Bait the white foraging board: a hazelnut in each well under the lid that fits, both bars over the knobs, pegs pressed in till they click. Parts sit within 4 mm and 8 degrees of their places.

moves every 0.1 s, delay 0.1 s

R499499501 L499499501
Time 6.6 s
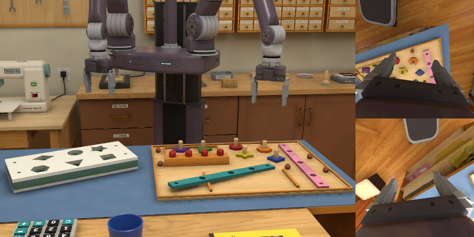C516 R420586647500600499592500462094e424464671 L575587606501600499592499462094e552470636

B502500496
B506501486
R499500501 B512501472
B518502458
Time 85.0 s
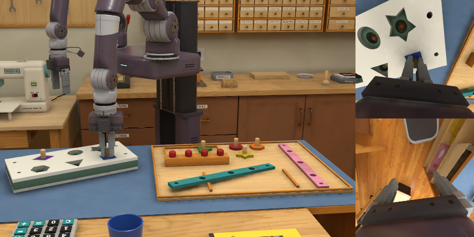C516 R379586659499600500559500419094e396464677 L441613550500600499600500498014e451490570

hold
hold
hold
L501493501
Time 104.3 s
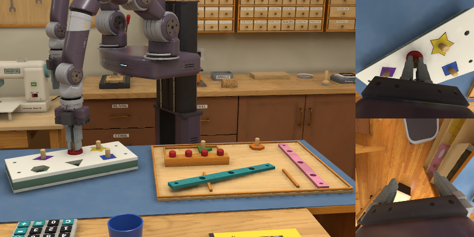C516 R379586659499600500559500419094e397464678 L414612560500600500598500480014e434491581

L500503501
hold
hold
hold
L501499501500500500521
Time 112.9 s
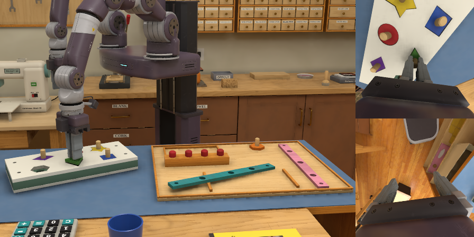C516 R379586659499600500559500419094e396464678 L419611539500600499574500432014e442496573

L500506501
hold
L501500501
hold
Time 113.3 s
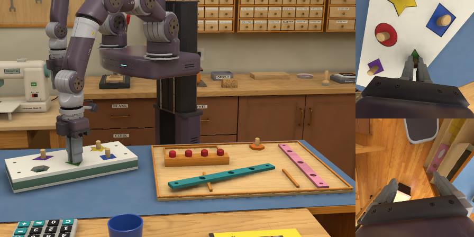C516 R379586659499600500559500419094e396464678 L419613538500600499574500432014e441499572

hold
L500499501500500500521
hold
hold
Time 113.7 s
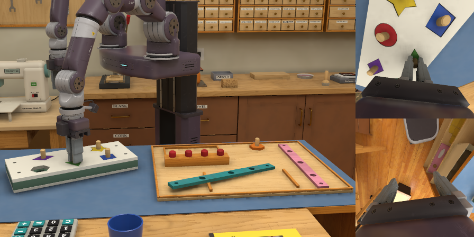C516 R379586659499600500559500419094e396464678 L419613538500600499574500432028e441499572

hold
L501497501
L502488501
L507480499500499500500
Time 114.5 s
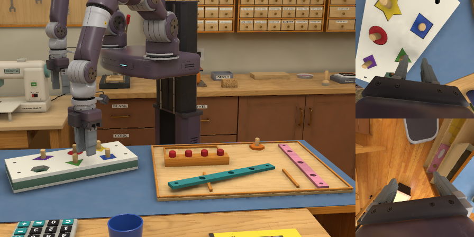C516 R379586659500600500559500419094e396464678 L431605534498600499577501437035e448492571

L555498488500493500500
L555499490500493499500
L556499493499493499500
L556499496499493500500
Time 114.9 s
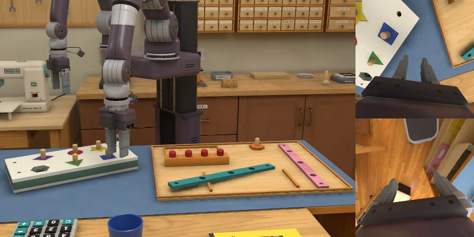C516 R379586659500600500559500419094e396464678 L455605529498600498583501445035e463489567

L556499500499492500500
L557499502499492499500
L557499506500493499500
L556499509500493499500
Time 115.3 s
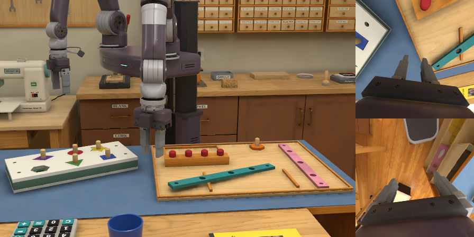C516 R379586659500600500559500419094e396464678 L480605528498600497589501455035e479488566

L555499512499493499500
L554499516499493499500
L553499521499493499500
L552499523499493499500
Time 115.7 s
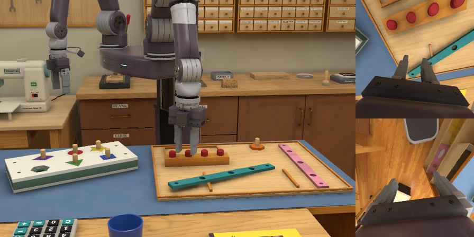C516 R379586659500600500559500419094e396464678 L504605534498600496593500465035e495487569

L550499527500493500500
L548500531500492500500
L546499533500492499500
L544499536500493499500
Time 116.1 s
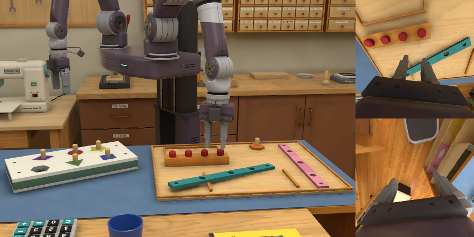C516 R379586659499600500559500419094e396464678 L526605545498600494597500475035e510485575

L541500539500493499500
L540499541500493499500
L538499543500493499500
L535500545500493499500
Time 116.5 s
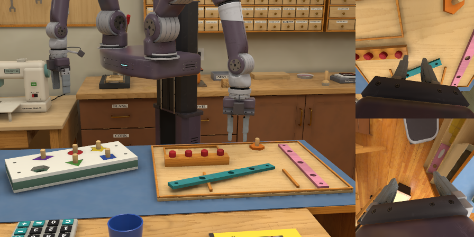C516 R379586659499600500559500419094e396464678 L544604562499600494599500485035e523484586

L533501546500493499500
L531503547500493500500
L528506545500493500500
Re500500501 L523509540500494499500e522507524
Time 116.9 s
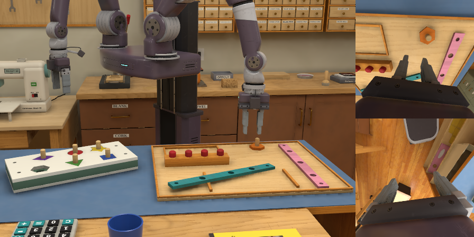C516 R379586659499600500559500419094e396464678 L558605582499600492600500496035e533484599

L515513528500496499500
L508515517501497499500
L502511508
hold
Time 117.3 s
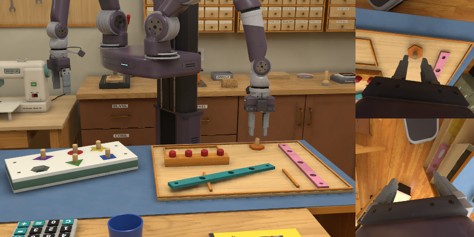C516 R380586659499600500559500419094e396464678 L564611592500600492600500502035e541489607

hold
hold
hold
hold
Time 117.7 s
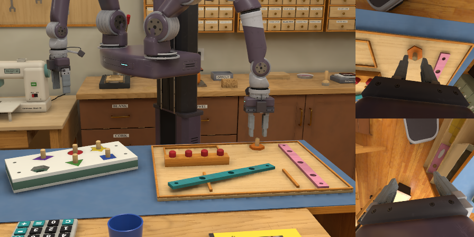C516 R379586659499600500559500419094e396464678 L564612592501600493600499502035e541489607

hold
L499499500
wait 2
L499509501
L499517500
L500517500
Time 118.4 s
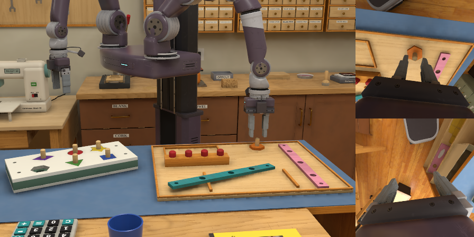C516 R379586659499600500559500419094e396464678 L564612592501600493600499502035e542491607

L499512501
L499505501
hold
hold
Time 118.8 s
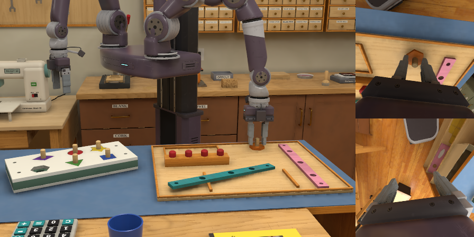C516 R379586659499600500559500419094e396464678 L564619592501600493600499502035e543496606

hold
L499500500500500500466
hold
hold
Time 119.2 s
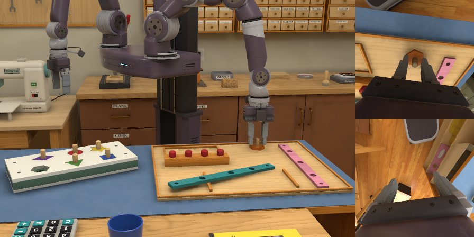C516 R379586659499600500559500419094e396464678 L564619592501600493600499502030e543496606

hold
L500497501
L500488501
L499478500
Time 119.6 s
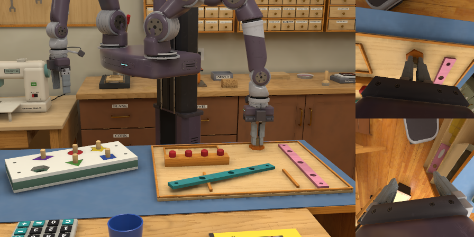C516 R379586659499600500559500419094e396464678 L564619592501600493600499502014e543496606

L495468495500501500500
L490464488
L481470474500502501500
L473481462500502501500
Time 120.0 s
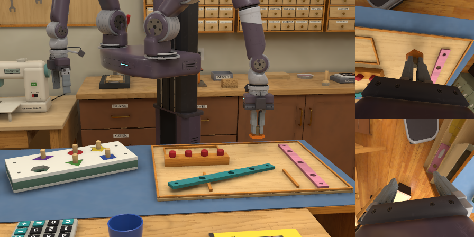C516 R379586659499600500559500419094e396464678 L563606590502600493600499501013e538485606

L469490456500503500500
L466495455
L464497456499503501500
L463498459499503501500
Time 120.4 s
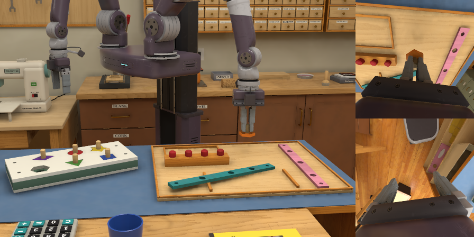C516 R379586659499600500559500419094e396464678 L550601572501600493600498498013e528480594

L462499460499503501500
L460500461499503501500
L458500462
L457499464499502501500
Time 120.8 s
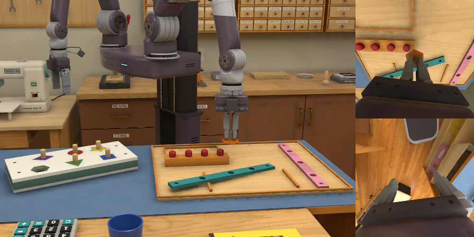C516 R379586659499600500559500419094e396464678 L533601554500600493600499494013e517481582

L455499466500503501500
L454499468500503501500
L452499471499503500500
L451499473499503500500
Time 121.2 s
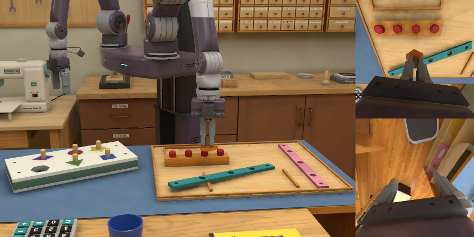C516 R379586659499600500559500419094e396464678 L514601539500600493600499490013e503482573

L450499476499503501500
L449499478499503501500
L447500482500503501500
L446499484500503501500
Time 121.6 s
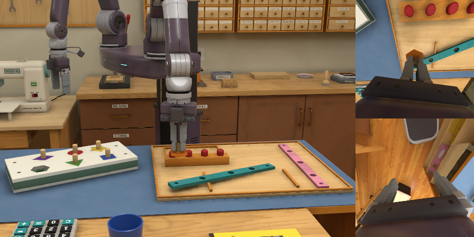C516 R379586659499600500559500419094e396464678 L493601527500600493599499486013e489484568

L446499486
L445499489499502501500
L445500492499503501500
L444500495500503501500
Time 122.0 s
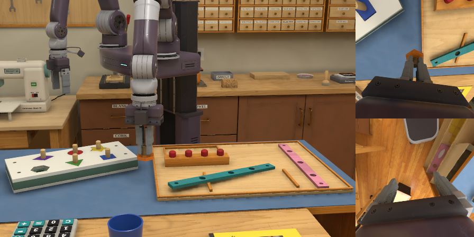C516 R379586659499600500559500419094e396464678 L469601521500600493598499483013e474487566

L444499498500503501500
L444499500499503501500
L444499502499503501500
L444500504500503501500
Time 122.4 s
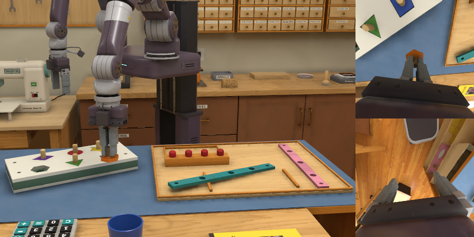C516 R379586659499600500559500419094e396464678 L448601519499600493598499479013e459490566

L444499506500503501500
L444500508
L445501510500502501500
L446503512500503501500
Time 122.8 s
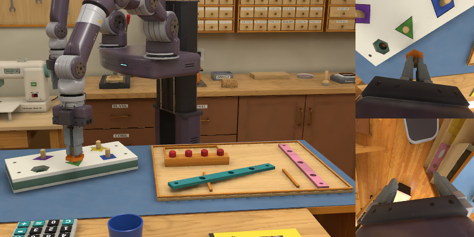C516 R379586659499600500559500419094e396464678 L421601521499600493597499475013e446495569

L450507512499503501500
L459512511499502501500
L475516508
L490517504500501501500
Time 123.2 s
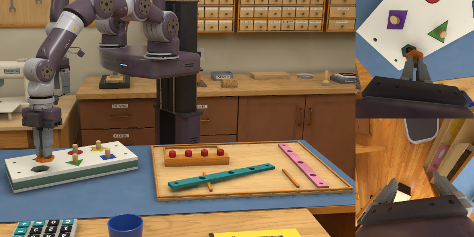C516 R379586659499600500559500419094e396464678 L400604526498600493596499472013e434504573

L498511502
hold
hold
hold
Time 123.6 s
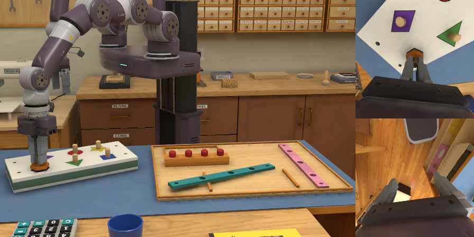C516 R379586659499600500559500419094e396464678 L397609526497600493596500471013e432508573

hold
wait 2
L501498501
hold
hold
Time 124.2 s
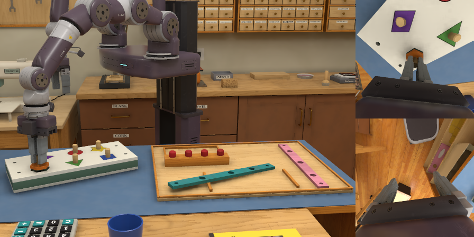C516 R379586659499600500559500419094e396464678 L397609526497600493596500471013e432508573

hold
L501500501
L501502501500501500500
L501504501
L500505501
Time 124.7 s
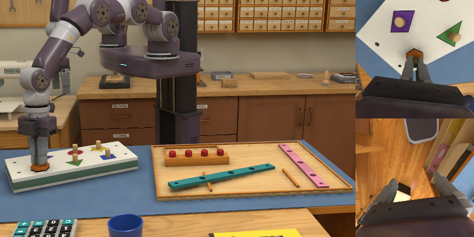C516 R379586659499600500559500419094e396464678 L397610526498600493595500470013e432509573

L500506502
L501506502
L501503501
hold
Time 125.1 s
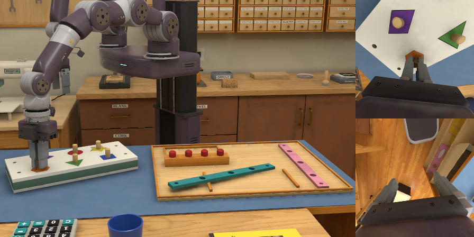C516 R379586659499600500559500419094e396464678 L397613526497600493595500470013e432511573

hold
L500499501500500500531
hold
hold
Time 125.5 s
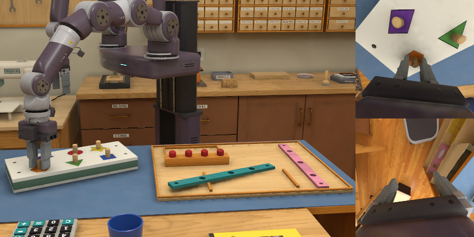C516 R379586659499600500559500419094e396464678 L397613526498600493595500470044e432512573

hold
L502493501
L503483501
L514479502500502500500
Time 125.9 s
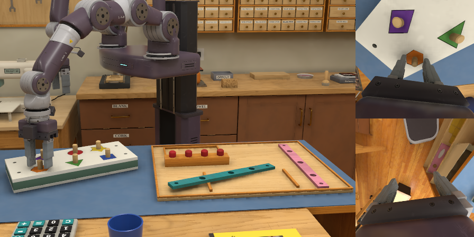C516 R379586659499600500559500419094e396464678 L397611526497600493595500470044e432511573

L532483502501506500500
L547489502501508500500
L554493502501509500500
L556497502501509500500
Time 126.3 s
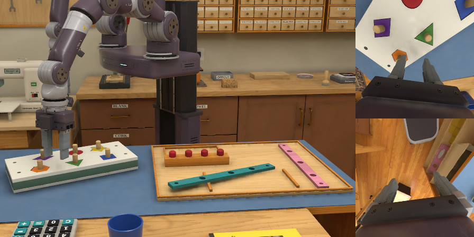C516 R379586659500600500559500419094e396464678 L412605527496600493592501461044e439499572

L556499502501509499500
L556499502501509499500
L556499503501509499500
L556499503500509499500
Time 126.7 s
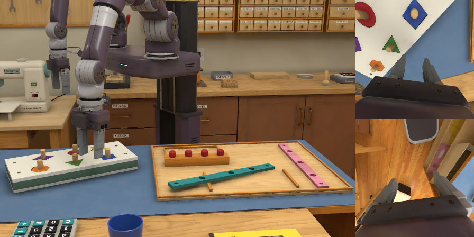C516 R379586659500600500559500419094e396464678 L437605527496600495586501449044e453492569

L556499502500509499500
L557499502501509499500
L557499503501510499500
L556499502500510499500
